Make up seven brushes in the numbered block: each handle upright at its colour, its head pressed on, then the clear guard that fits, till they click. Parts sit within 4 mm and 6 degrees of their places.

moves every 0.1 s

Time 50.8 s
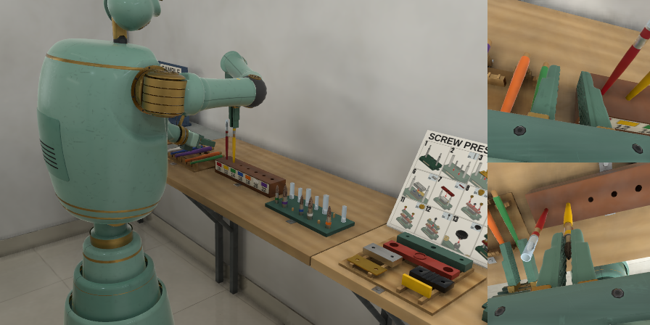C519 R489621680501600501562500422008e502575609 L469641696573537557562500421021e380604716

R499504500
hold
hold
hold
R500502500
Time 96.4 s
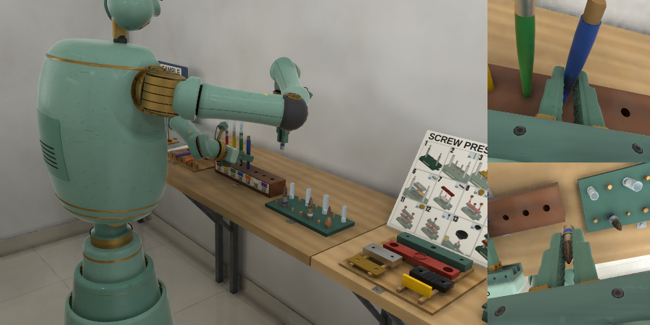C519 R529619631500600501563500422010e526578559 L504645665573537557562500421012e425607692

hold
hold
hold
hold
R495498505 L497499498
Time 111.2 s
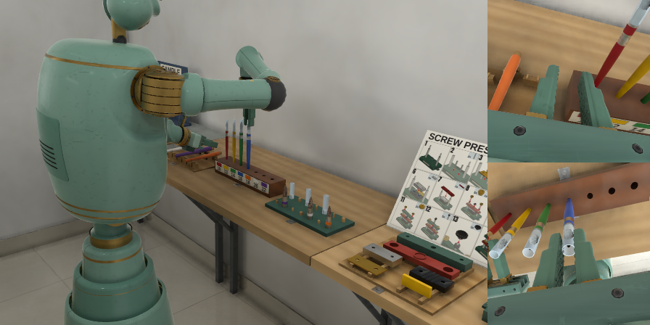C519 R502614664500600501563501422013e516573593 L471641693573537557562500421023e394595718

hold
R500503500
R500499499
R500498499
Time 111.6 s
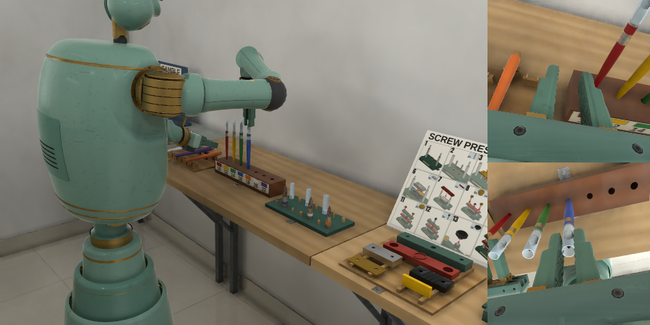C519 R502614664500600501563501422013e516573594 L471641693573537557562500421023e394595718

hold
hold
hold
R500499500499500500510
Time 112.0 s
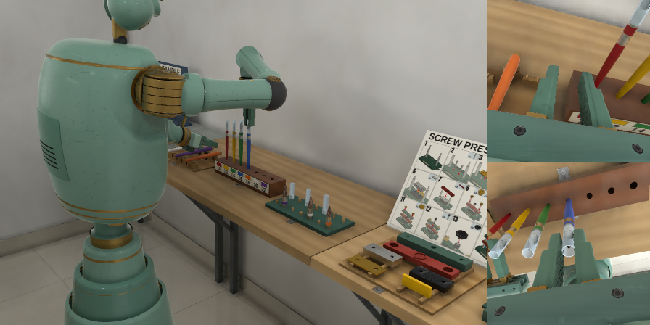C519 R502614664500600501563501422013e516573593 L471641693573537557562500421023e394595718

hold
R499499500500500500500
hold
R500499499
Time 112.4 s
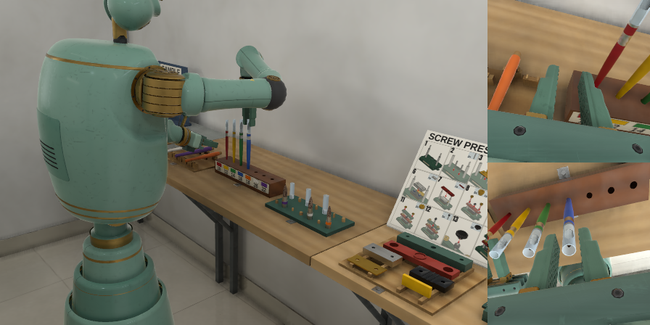C519 R502614664500600500563500422023e515573594 L471641693573537557562500421023e394595718

R500494499
R500487500
R500480500
R500477499
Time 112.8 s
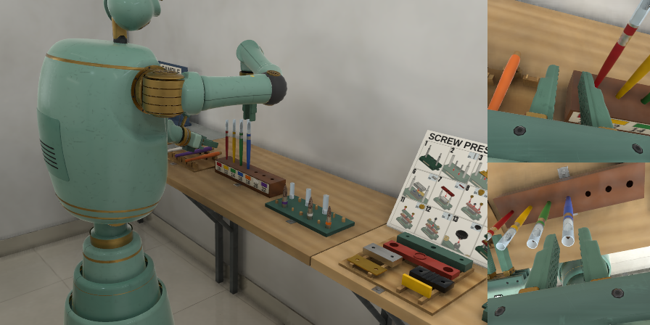C519 R503608664500600501563500422023e516569594 L471641693573537557562500421023e394595718

R503482493
R508491485
R517502471
R524510459 L499500500
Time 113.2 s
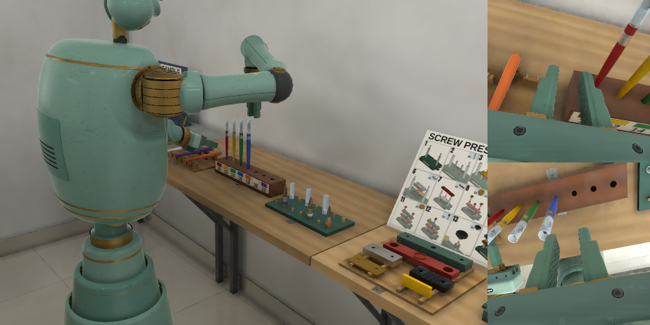C519 R507606656500600501563500422023e519566588 L471641693573537557562500421023e394595718

R529518450 L497500504499500502500
R531522447 L493500509496500505500
R531524446e511524445 L490501515491500512500
R531524446 L488502517486500519500
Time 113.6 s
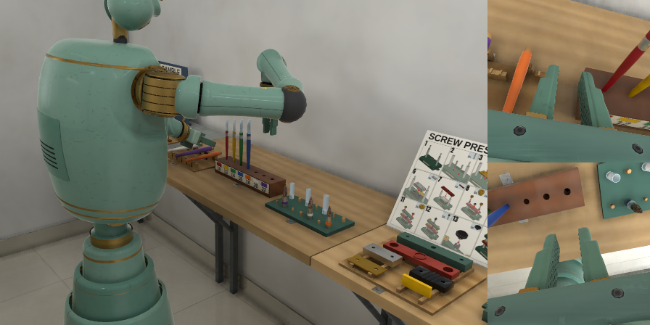C519 R520615634500600501563501422023e526574566 L468642698568550554562501421023e390589721

R532525446 L488502517481499524500
R532525446 L488502515479499526500
R531525446 L489502514478500527500
R531524446 L489503512478500528500
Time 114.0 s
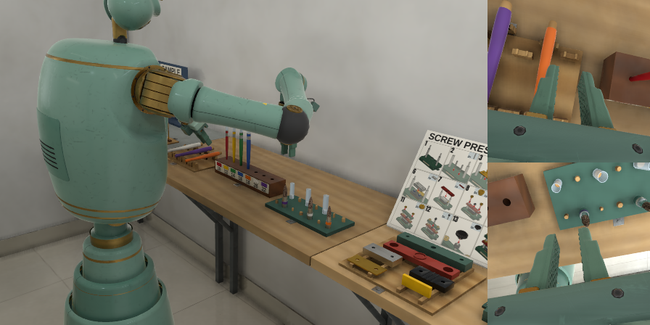C519 R534625612500600501563501422023e525582543 L463643704542584534562501421023e385574725

R531524446 L491505510478500528500
R531524446 L492509508478500528500
R531524447 L494513506478499527500
R531523447 L494514506478499527500
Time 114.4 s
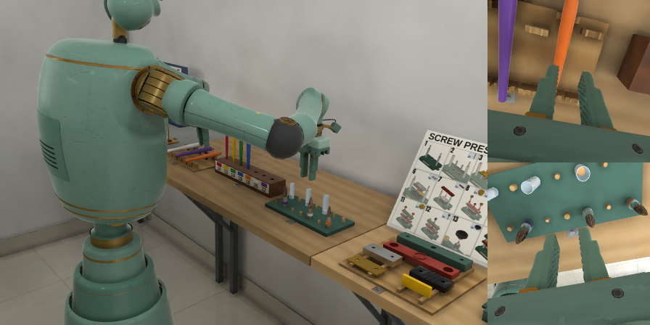C519 R547635589500600501563500422023e520585524 L460647708505600505562501422023e391567724

R531523448 L494514505478500527500
R528521452 L495512503479500525500
R521516464 L497508501484500519500
R514509477 L498504501490500512500
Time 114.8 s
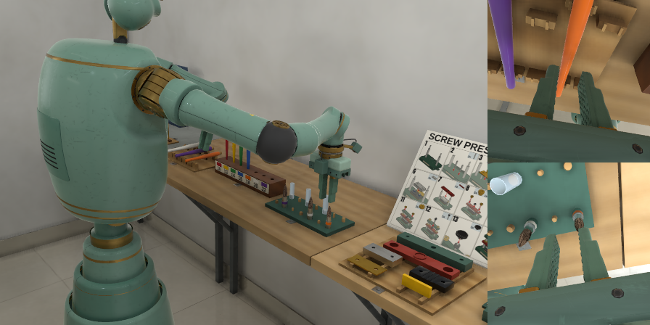C519 R557643572500600501563500422023e515584513 L459652709474594480562500421023e405571720

R506504488 L498502501495500506500
R501501496
hold
hold
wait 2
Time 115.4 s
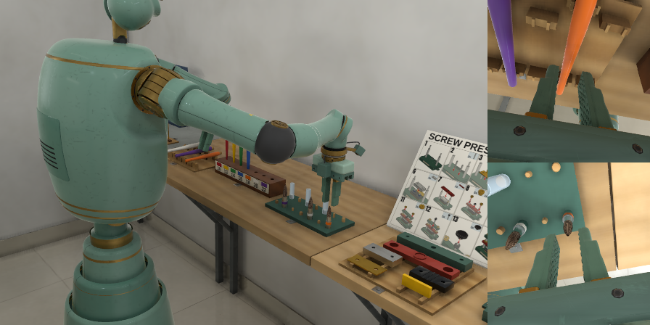C519 R558644570500600500563500422023e514584512 L459652709471593477562500422023e408573718

R499499501
hold
hold
hold
R499508500 L499505500
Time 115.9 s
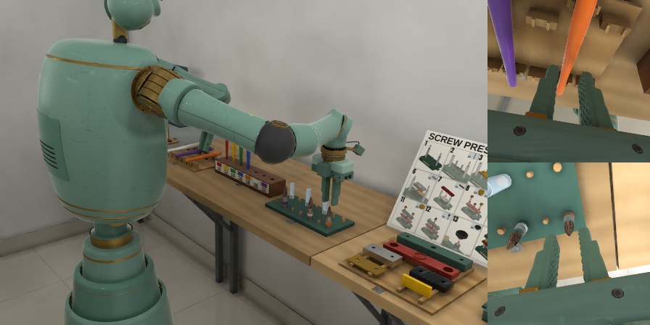C519 R558644570501600500563500422023e514584512 L459652709471593477562500422023e408573718

R499517500 L499512500
R500526500 L499518500
R500529500 L500520500
R499522499 L500516500
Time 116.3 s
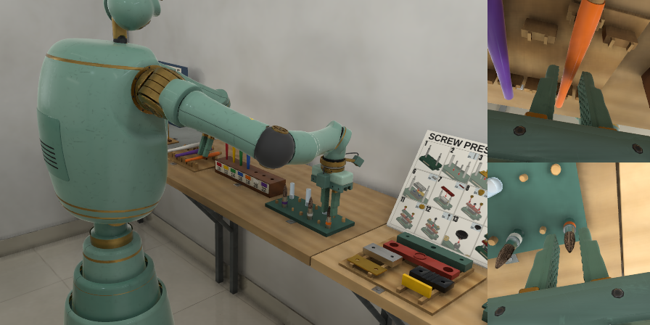C519 R558654570500600500562500422023e514588514 L459659710471593477562500422023e409577717

R499512500 L500509500
R500504499
hold
hold
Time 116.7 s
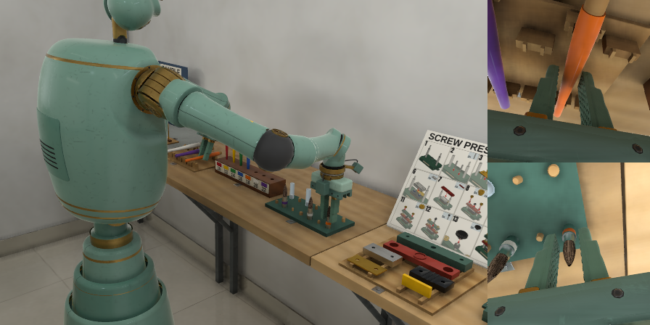C519 R558657570500600500563500422023e514589514 L459661710471593477562500422023e409579717

hold
R499500500500500500478 L499500500500500500477
hold
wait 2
R500498500 L500499499
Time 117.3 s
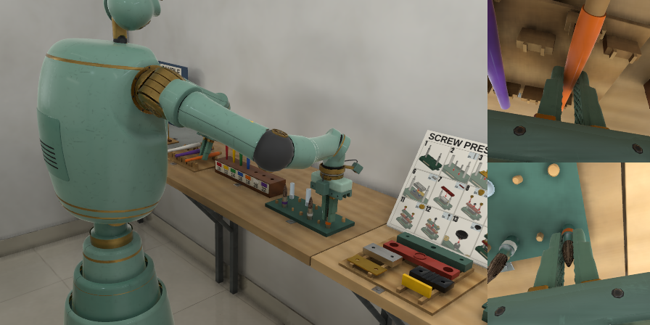C519 R558657570500600500563500422011e513589514 L459661710471593477562500421013e409579717

R500495500 L500496499
R500490500 L500492500e500491502
R499484500 L499485500501500499500
R498480502 L500480500502500498500
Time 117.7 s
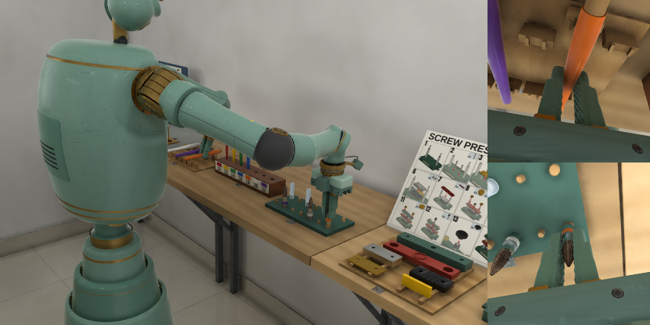C519 R558654570501600500563500422011e514588513 L459658710472593478562500422013e409576718

R496475507 L501477498506500493500
R494471513 L502477497511500487500
R490466522 L504476495516500480500
R487464530 L505476494519500476500
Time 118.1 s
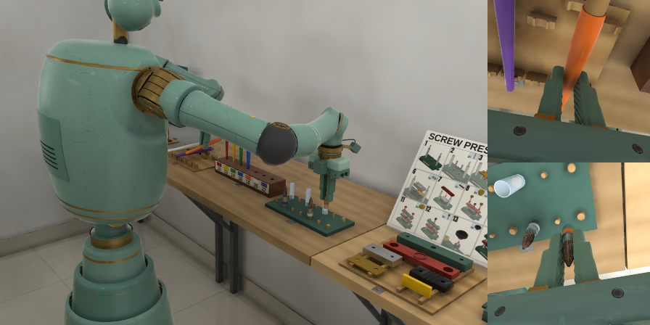C519 R556642576501600501562500422011e515585515 L460649709489599492562501422013e399568722

R483468538 L505475493520500475500
R481474543 L505475492520500474500
R480478546 L507478492520500474500
R479480547 L508481491520500474500
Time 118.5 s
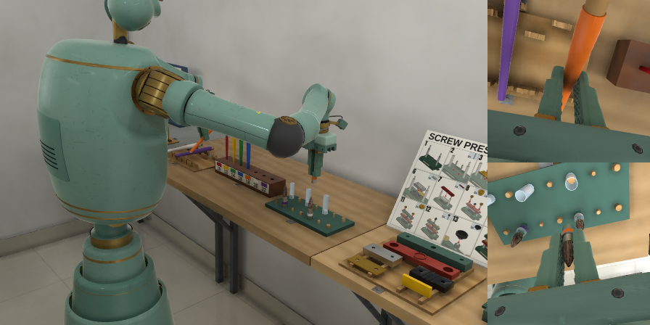C519 R548630593501600500562500422011e521584526 L462639706525594521562501422013e387563725

R478481548 L509485489521501474500
R479482548 L510488488521501474500
R480482546 L510490487521500473500
R481483542 L511490486521500474500
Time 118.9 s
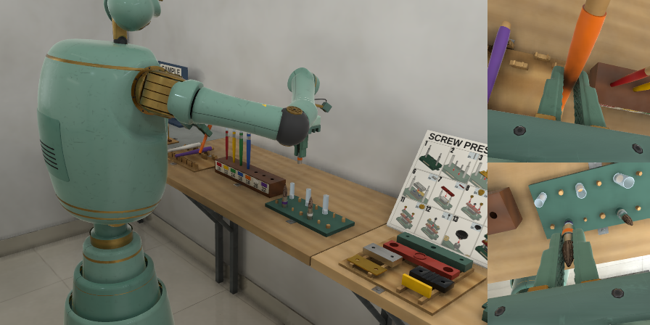C519 R540622613500600500563500422011e526582543 L466633701556569545562500422013e387571725

R485487532 L513490481519500476500
R490492520 L518492474516500480500
R495496509 L527495464511500487500
L535499454506500493500e551536470
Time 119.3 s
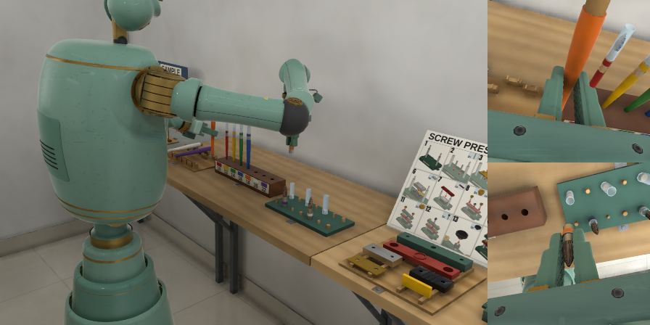C519 R535619622500600500562500422011e527579552 L474630690572540557562499422013e400586719

L540501448
L542502446
L542502445
L542502447e545515451
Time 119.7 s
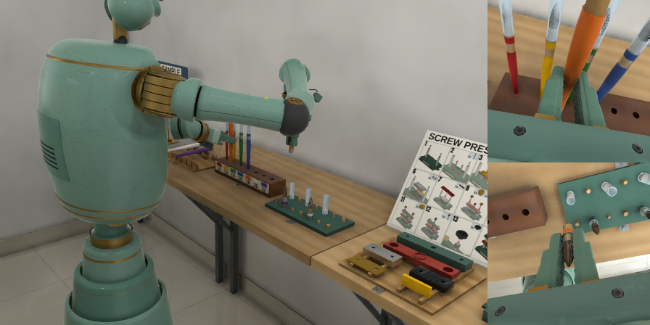C519 R535619623500600500563500422011e527579552 L491631668573537558562499422013e421600702

L540502455e539503456
L536502466
L529503484
L522503500
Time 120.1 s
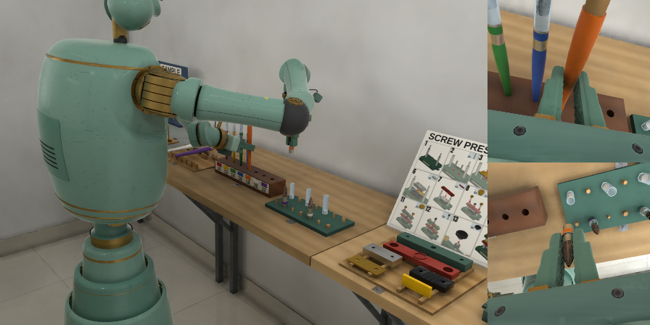C519 R535619622500600500563500422011e526579552 L506632654573537558562499422013e434600686

L515503508
L509502507500501501500
L504501504
hold
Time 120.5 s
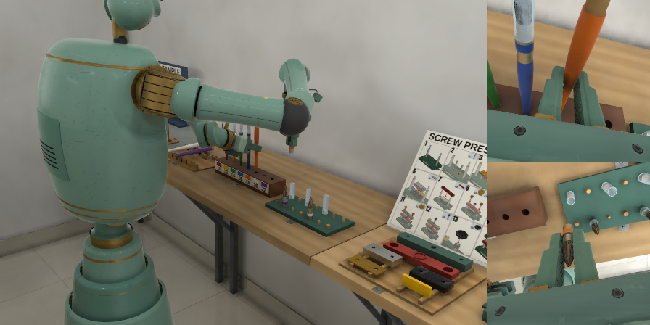C519 R535619622500600500563500422011e526579552 L511633656573537557562500421013e435596686

hold
hold
L499500500
L499502501501500499500
L499504501
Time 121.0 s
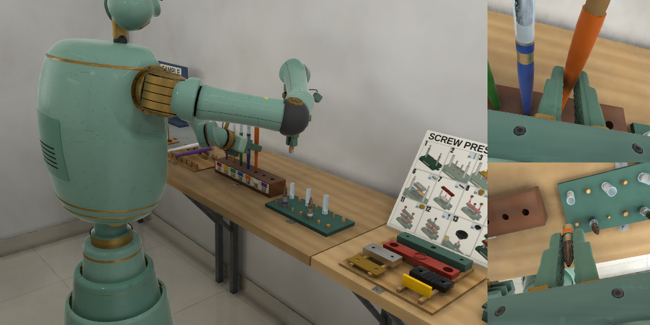C519 R535619622500600500563500422011e526579552 L511633657573537557562500421013e435597687

L499505500
L500505500
L500505500
L499505500
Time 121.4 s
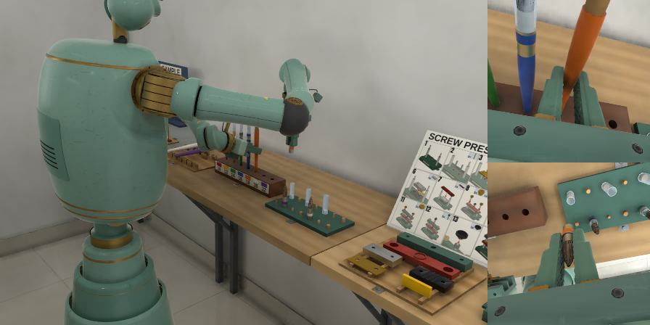C519 R535619622500600500563500422011e526579552 L511635657573536557562500421013e435597686

L499505499
L499505500
L500506500
L500506500
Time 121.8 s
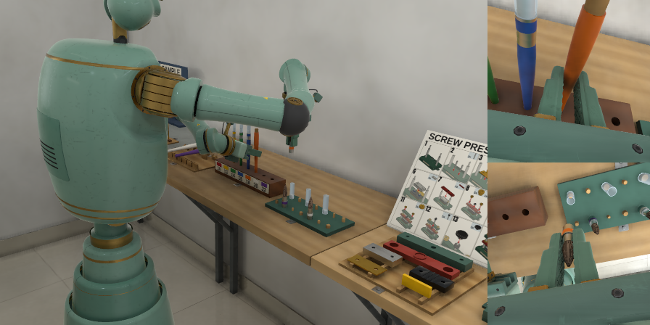C519 R535619622500600500563500422011e526579552 L511638657573536557562500421013e435598686

L499505499
L499505499
L499505500
L500506500
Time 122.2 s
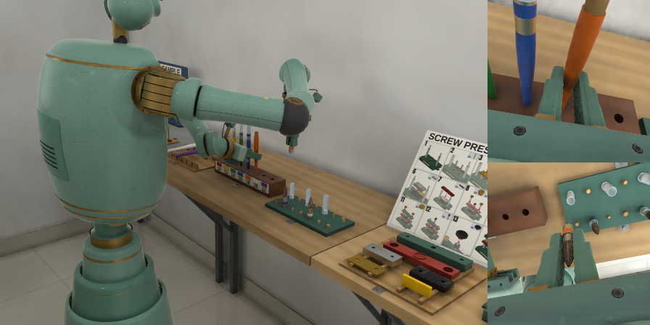C519 R535619622500600500563500422011e526579552 L511640657573536557562500421013e435599685

L500506500
L499505500
L499505500
L499505500
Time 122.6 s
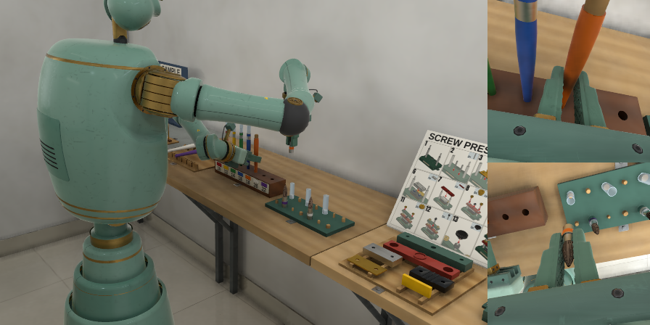C519 R535619622500600500563500422011e526579552 L511643657573536557562500421013e435600684

L500505500e502499498
L500505500
hold
L499501499
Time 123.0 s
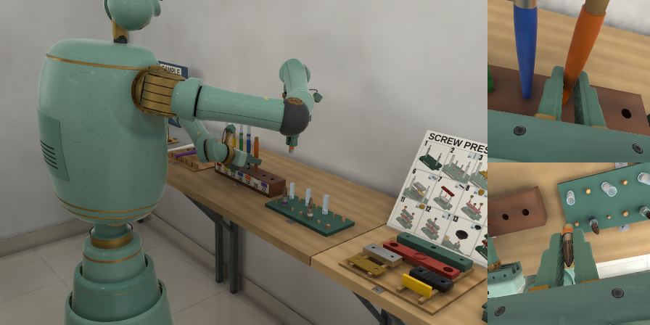C519 R535619622500600500563500422011e526579552 L511645657573536558562500421013e435600684

hold
hold
L499501500499500501511
hold
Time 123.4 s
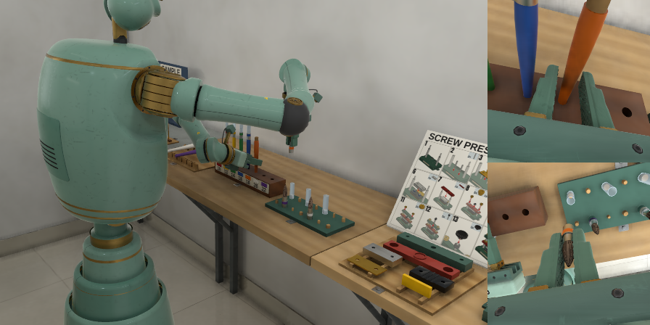C519 R535619622500600500563500422011e526579552 L510645657573537557562500421024e435600684

L500499500500500500500
hold
R499499501 L499499499
R494498507 L497499497
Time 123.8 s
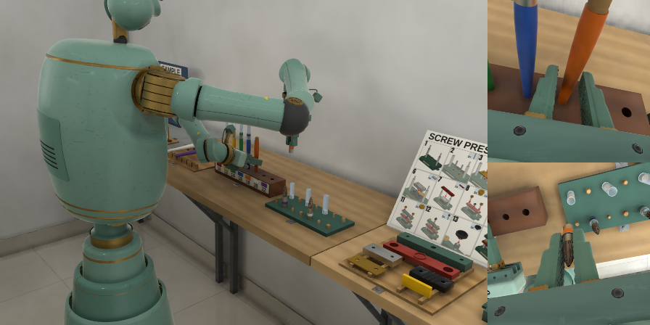C519 R535619623500600500562500422011e526579552 L510645657573536557562500421024e435600684

R487496515 L493498495
R478494527 L488496491
R470492537 L483496490
R465490543 L479496495
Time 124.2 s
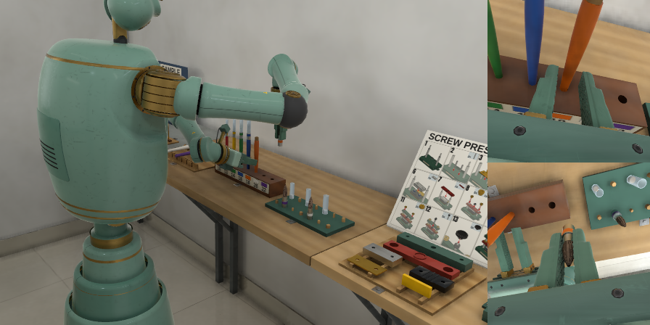C519 R525616635500600500563500422011e526577562 L505644653573537557562500421024e433603684

R464490544 L475496506
R465493543 L472496522e481499527
R468496539 L469497535e476492536
R476499530 L467497543e471488541
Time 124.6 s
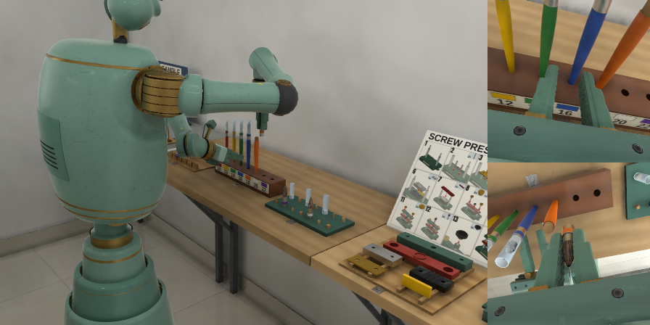C519 R512614652500600500563500422011e522573580 L493642663574537557561500421024e426604694

R484500519 L467497546e467484541
R492501508 L468497545e466481538
R498500502 L470497541e468480533
L477498531
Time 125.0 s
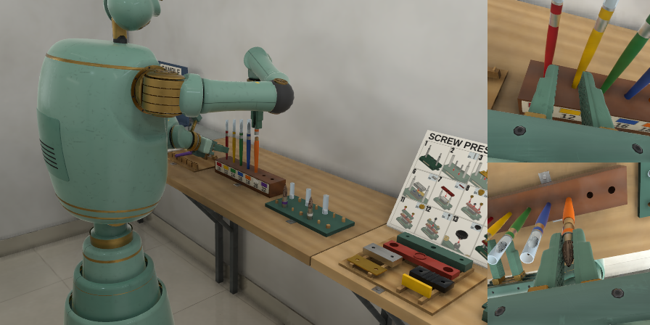C519 R509614656500600500562500422011e520573585 L480641681574537557561500421024e412596709

L486499520
L494499510
L498499503
hold
hold
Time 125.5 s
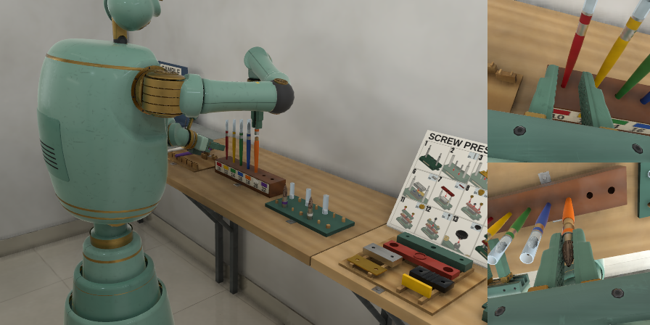C519 R509614656500600500563500422011e520573585 L478641685573537557562500421024e408593713

hold
R499501500
R500503500
R500505500
R500505500
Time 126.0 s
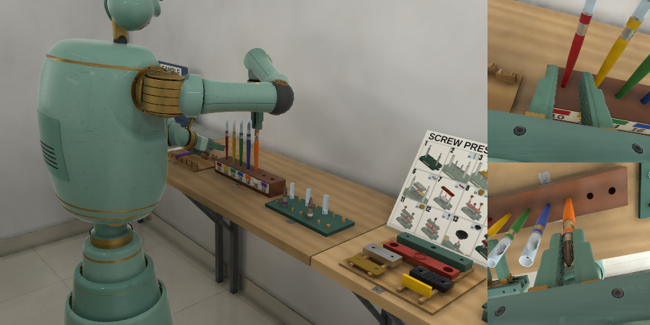C519 R509615656500600500563500422011e520574585 L478641685573537557562500421024e408594713

R499505500
R499503500
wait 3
R500500499
hold
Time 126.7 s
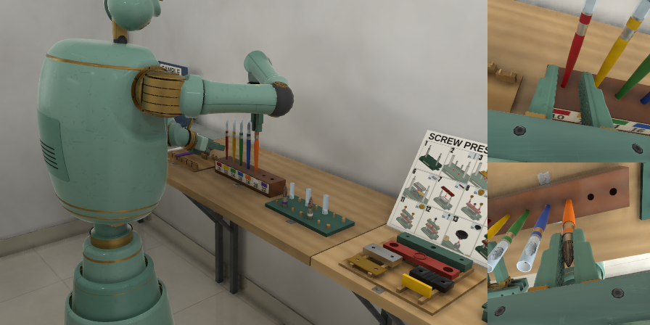C519 R509617656500600500563500422011e520575585 L478641685573537557562500421024e408594713

hold
hold
R499502499
R499505499
R500507499
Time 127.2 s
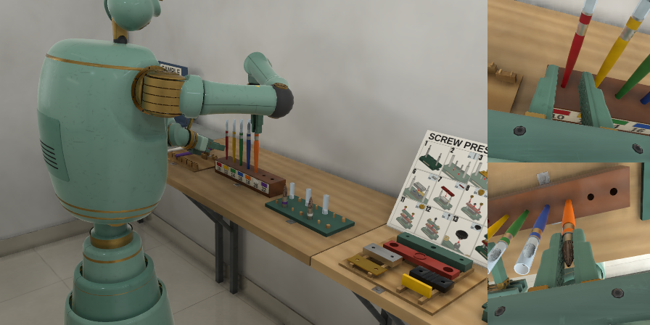C519 R509618656500600500563500422011e520576585 L478641685573537557562500421024e408594713

R500507500
R500507500
R500509500
R500509499
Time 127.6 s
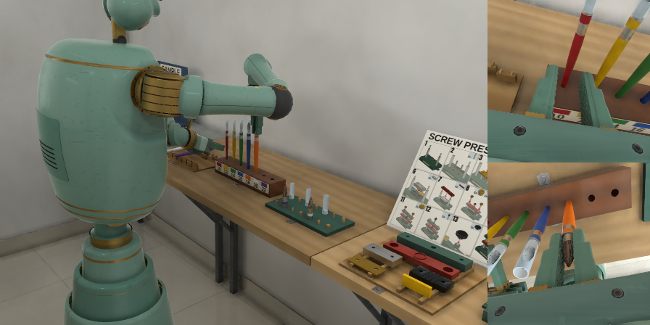C519 R509619656500600501562501422011e520577585 L477641685573537557562500421024e408593713

hold
R500504499
R501500499
R500499499
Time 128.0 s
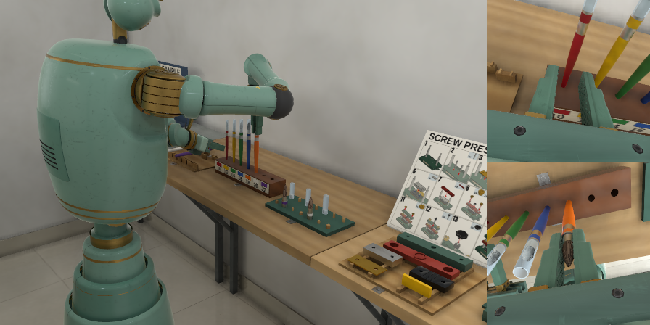C519 R509619656500600501563501422011e520577585 L478641685573537557562500421024e408594713

R500499499
hold
hold
hold
R500499500500500500511
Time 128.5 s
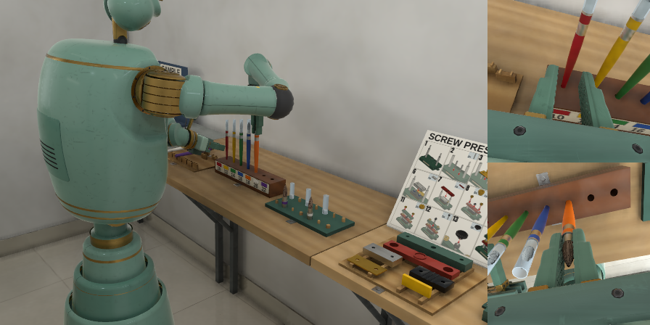C519 R509619656500600500563500422011e520577585 L478641685573537557562500421024e408594713

hold
hold
hold
R499497500
R499490500
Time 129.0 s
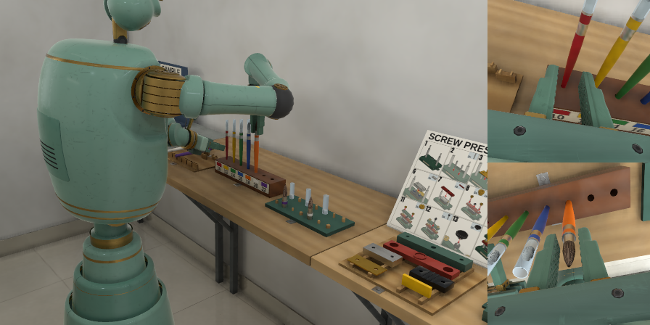C519 R509619656500600500563500422022e520577585 L478641685573537557562500421024e408594713

R500481500
R500471499
R500468499
R501473498500500499500
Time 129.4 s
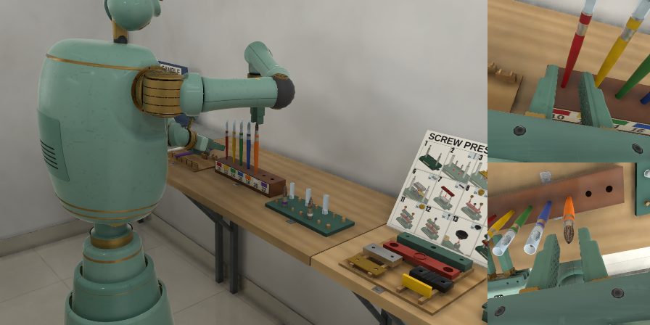C519 R509608656500600501563500422022e520569585 L478641685573537557562500421024e408594713

R504483494
R512495485
R520510476e509514476
R525526469
